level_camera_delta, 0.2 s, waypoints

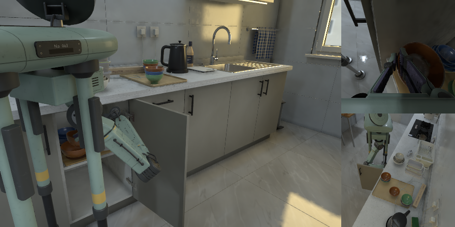R -481 549 1117, -85 50 -16, -28 -18 94, 7. Base. Camera 1150, 1 34 94, 100 -2 0

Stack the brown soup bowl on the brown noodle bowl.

R473524513501501489493 B500500500
